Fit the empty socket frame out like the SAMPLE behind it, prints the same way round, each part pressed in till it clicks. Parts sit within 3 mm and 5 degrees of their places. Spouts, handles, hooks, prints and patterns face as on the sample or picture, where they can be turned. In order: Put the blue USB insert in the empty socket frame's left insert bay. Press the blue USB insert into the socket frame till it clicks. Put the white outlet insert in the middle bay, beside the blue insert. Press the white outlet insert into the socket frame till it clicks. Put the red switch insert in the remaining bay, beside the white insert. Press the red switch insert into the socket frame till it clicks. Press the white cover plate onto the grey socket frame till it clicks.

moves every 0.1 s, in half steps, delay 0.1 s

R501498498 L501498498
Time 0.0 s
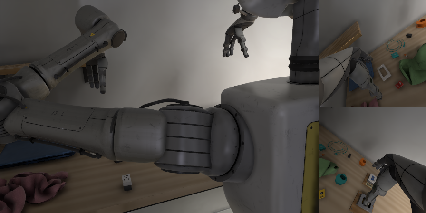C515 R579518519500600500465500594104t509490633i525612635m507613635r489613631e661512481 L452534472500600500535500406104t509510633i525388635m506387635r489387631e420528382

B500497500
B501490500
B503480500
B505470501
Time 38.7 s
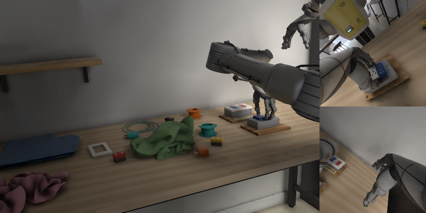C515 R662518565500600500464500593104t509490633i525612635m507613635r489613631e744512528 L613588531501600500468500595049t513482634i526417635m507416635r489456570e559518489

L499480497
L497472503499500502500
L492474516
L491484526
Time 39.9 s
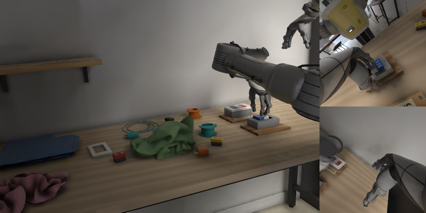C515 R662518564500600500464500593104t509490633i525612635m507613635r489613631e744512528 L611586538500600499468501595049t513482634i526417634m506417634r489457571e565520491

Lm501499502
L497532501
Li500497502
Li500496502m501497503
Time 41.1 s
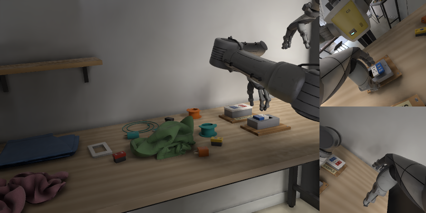C515 R662518565500600500464500593104t509490633i525612635m507613635r489613631e744512528 L605575536499600500464500593061t512487634i525411636m507409636r489457571e557511485

L403482455498470499500e410486443
L398494453498466499500e410492436
L400496452500466500500e416494432
L400498452500468500500e423496430
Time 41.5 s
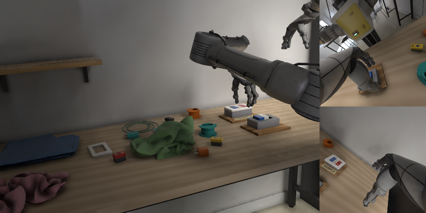C515 R662518565500600500464500593104t509490633i525612635m507613635r489613631e744512528 L585572527500600500443500582060t512487634i525411635m507411635r489457571e537508471

L400498452500468500500e428500428
L400498452498466499500e435500426
L398500451498466499500e443502427
L400498454500468500500e450502427
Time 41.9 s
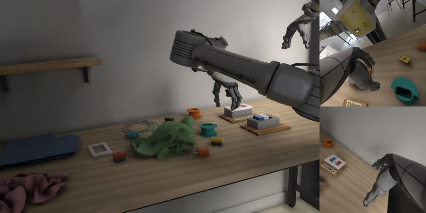C515 R662518565500600500464500593104t509490633i525612635m507613635r489613631e744512528 L566572518500600500427500568060t512487634i525411635m507411635r489457571e525507458

L400498454499468502500e456504427
L402498454499466502500e462504429
L402498453500466500500e465506430
L402498453500468500500e471506432
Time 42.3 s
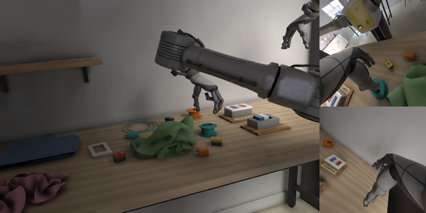C515 R661518565500600500464500593104t509490633i525612635m507613635r489613631e744512528 L544572509500600500412500548060t512487634i525411635m507411635r489457571e514507440

L400498454499468502500e477506439
L402498454499468502500e482504443
L404498453500468500500e485506448
L402500453500466500500e486510450
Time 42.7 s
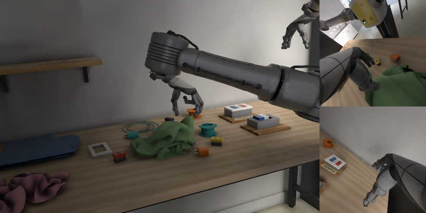C515 R661518565500600500464500593104t509490633i525612635m507613635r489613631e744512528 L520571498500600500402500522060t512487634i525411635m507411635r489457571e507508422

L402498454499466502500e489508458
L403498455499468502500e492510463
L403498455499468502500e493510472
L402498453499466502500e495508477
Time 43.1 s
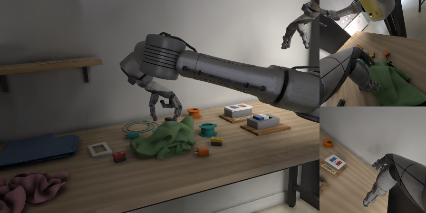C515 R661518565500600500464500593104t509490633i525612635m507613635r489613631e744512528 L499572489500600500400500497060t512487634i525411635m507411635r489457571e505510412

L402498453499466502500e496508486
L404498453499468502500
L403500455499468502500
L405508456499468502500
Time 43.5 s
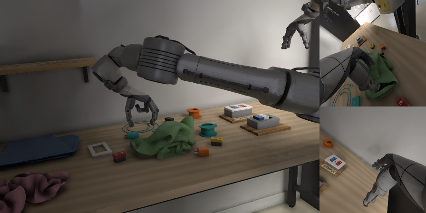C515 R661518565500600500464500593104t509490633i525612635m507613635r489613631e744512528 L477572479500600500404500473060t512487634i525411635m507411635r489457571e504512409

L416524462501468503500
L437544469501472503500
L461548480499478502500e495522515
L484538492499486502500e498512512
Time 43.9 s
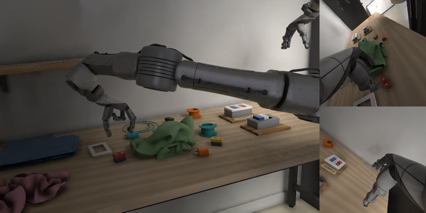C515 R661518565500600500464500593104t509490633i525612635m507613635r489613631e744512528 L460579471500600500412500452060t512487634i525411635m507411635r489457571e503517411

L497522497499492502500
L503510499
hold
hold
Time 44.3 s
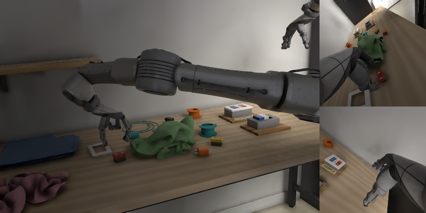C515 R661518565500600500464500593104t509490633i525612635m507613635r489613631e744512528 L459583471500600499415500447060t512487634i525411635m507411635r489457571e503518411

hold
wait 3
L506496500
L508494501
hold
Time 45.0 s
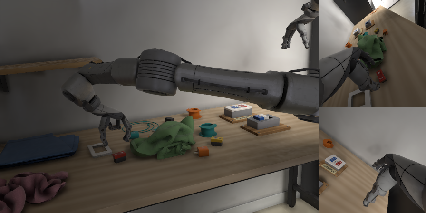C515 R661518565500600500464500593104t509490633i525612635m507613635r489613631e744512528 L459583471500600500415500447060t512487634i525411635m507411635r489457571e503517410

hold
hold
L506510500
L508522501t500499500i500502500m500502500
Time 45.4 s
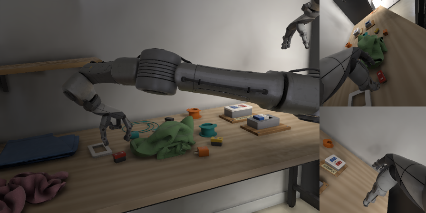C515 R661518565500600500464500593104t509490633i525612635m507613635r489613631e744512528 L459584471500600500415500447060t512487634i525411635m507411635r489457571e503518410

L507532498t500498500i500501500m500501500
L504536499502498501500t500493500i500504500m500504500r500500498
L504536499t500498500i500502500m500502500r500500501
L504530499t500499500r500500501
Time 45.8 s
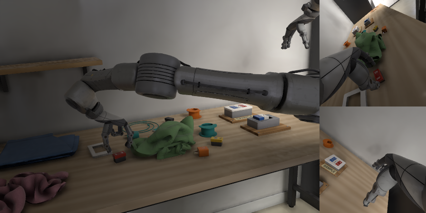C515 R661518565500600500464500593104t509490633i525612635m507613635r489613631e744512528 L460592471500600500415500447052t513483634i525415635m507414635r489457570e502521410

L503522499t500493499i500504500m500504499r500500499
L503514499t500497500i500503500m500503500r500500499
L503506497t500496500
Lt500490498i500506499m500506499r500500498
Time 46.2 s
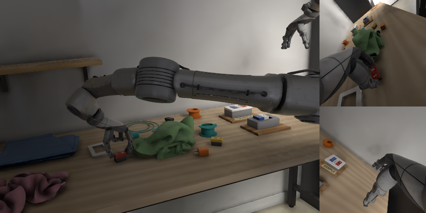C515 R661518565500600500464500593104t509490633i525612635m507613635r489613631e744512528 L460596471500600500415500447046t514479634i525417635m507417635r489457570e502522410

Lt500501500i500501500m500501500r500500501
Lt500502500
Lt500496500i500502500m500502500r500500501
Lt501487498i500506499m500506499r500500497
Lt501481496i499509499m499508498
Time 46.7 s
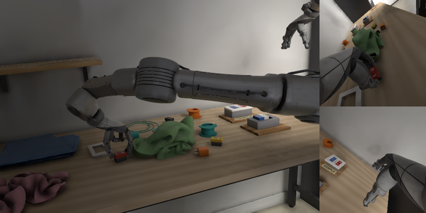C515 R661518565500600500464500593104t509490633i525612635m507613635r489613631e744512528 L460596471500600500415500447042t514477634i525419635m507419635r489457571e502522410

Lt501483496m499508498r500500497
Lt501483497i499510499m499509498r500500497
Lt501483496r500500497
Lt501483496m500509498r500500497
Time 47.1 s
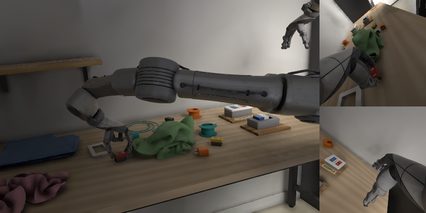C515 R661518565500600500464500593104t509490633i525612635m507613635r489613631e744512528 L460596471500600500415500447039t514475634i525420636m506420635r489457566e502522410

Lt501482496r500499497
L503496499t501483496r500499497
L503482499t501483496
L504464499t501483496i499509498r500499498
